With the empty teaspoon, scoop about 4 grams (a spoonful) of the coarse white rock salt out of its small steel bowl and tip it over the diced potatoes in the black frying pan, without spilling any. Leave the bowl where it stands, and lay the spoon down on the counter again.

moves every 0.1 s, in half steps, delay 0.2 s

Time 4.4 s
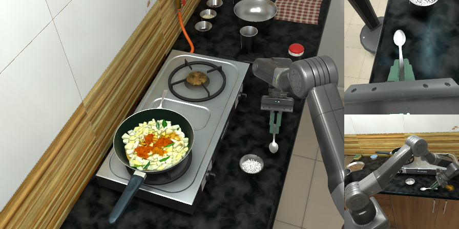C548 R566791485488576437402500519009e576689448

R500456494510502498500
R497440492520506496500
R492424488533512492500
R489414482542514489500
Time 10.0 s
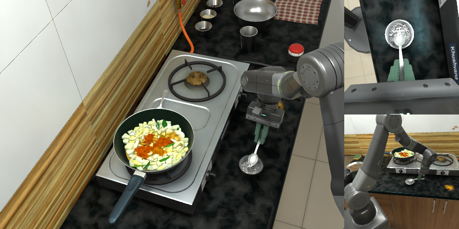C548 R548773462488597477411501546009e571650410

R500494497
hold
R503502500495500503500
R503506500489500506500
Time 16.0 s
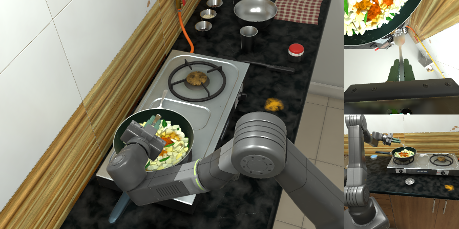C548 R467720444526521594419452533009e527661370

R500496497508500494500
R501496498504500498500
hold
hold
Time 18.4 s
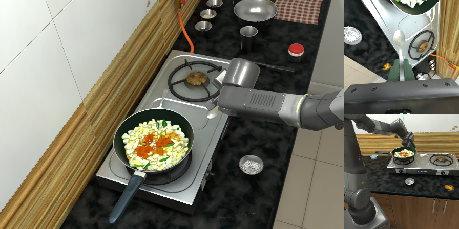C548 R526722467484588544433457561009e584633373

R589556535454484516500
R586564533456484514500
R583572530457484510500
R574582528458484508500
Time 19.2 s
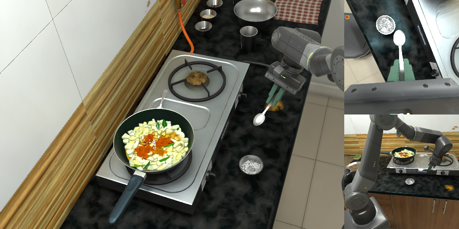C548 R562753481463590476424486564009e587653419

R520610507469492502500
R513602503477494501500
R506588500486496501500
R501564498494498500500
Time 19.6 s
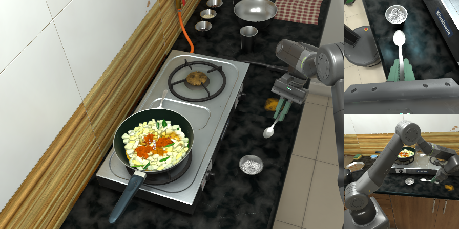C548 R568777484463579451420499560009e587674441

R500544497
R500524497500500500500
R498514499500500500519
hold
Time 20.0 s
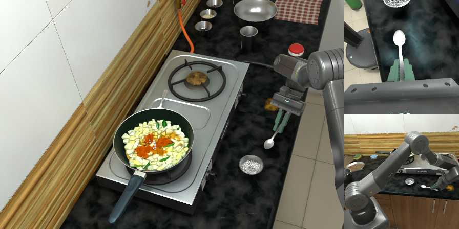C548 R569790484463577447419502559009e586682446

R500500497
hold
hold
hold
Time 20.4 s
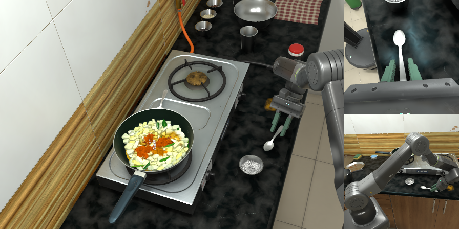C548 R569791484463577447419501559029e586682446

hold
hold
R498498496
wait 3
R500490500
R503478503
R506458508501500498500
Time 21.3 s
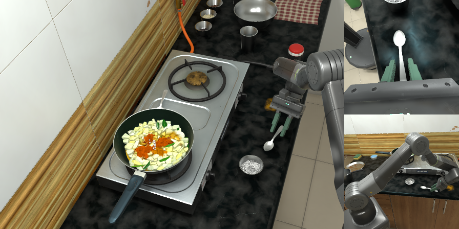C548 R568791484463577447419502559028e586682446

R509442514507500495513
R514426518515500489500
R517418520522500484521
R515422519520500486500
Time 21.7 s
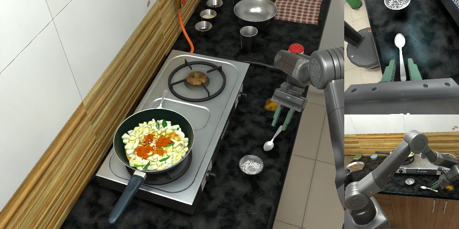C548 R570781486465579450419502559028e587674441

R512436516518500489500
R508456512
R503472505503500497500
R503486503
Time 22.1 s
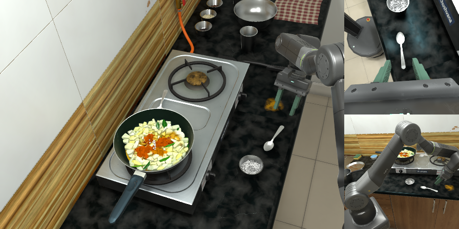C548 R573766491473589462419501559049e587665433

hold
hold
hold
hold
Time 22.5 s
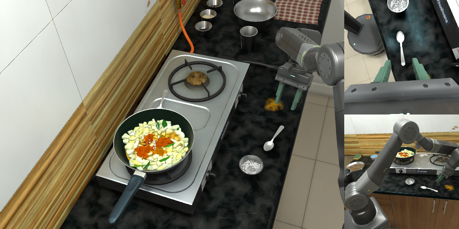C548 R574763492474589462419501559049e587664432

hold
hold
hold
hold
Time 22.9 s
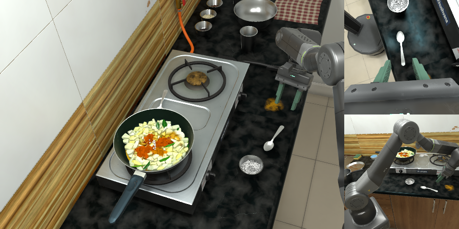C548 R574763492474589462419501559049e587664433

hold
hold
hold
hold
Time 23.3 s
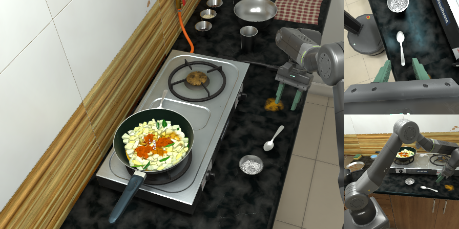C548 R574763492474589462419501559049e587664433

done
